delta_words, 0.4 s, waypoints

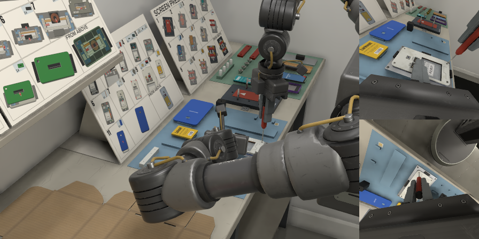R 257 719 1328, 0 100 0, 40 0 -92, 14. L 165 789 1316, 21 42 88, 97 0 -23, 0. Base. Camera 823, 2 49 87, 100 -4 0

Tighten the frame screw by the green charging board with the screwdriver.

R up 1 ccw 50 close 14 L left 1 down 6 near 1 tipnear 1 open 1
